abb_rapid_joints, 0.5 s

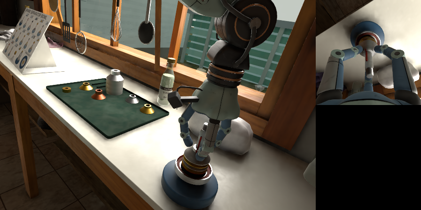R joints 16 34 75 5 64 -83, 555 -154 112, 0 4 -100, 43 90 3, 33, tips 0 -25 147, 22 12 147, -21 12 146. Torso joints 280. Base. Camera 326 -442 351, 34 84 -41, 94 -30 16
MoveAbsJ [16.3,33.9,75.1,4.7,64.2,-83.0], vmax, fine, tool0;
g_MoveTo 33.3;
Set_thumb [0.0,-24.7,146.8];
Set_index [21.5,12.4,146.8];
Set_middle [-21.1,12.1,146.5];
Set_torso [279.8];
Set_base [0.0,0.0,0.0];

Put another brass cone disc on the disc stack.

MoveAbsJ [16.1,29.9,69.3,4.1,73.4,-82.4], vmax, fine, tool0;
g_MoveTo 38.9;
Set_thumb [0.0,-27.0,146.8];
Set_index [24.4,13.8,146.9];
Set_middle [-24.2,13.7,146.5];
Set_base [-0.1,0.0,0.0];
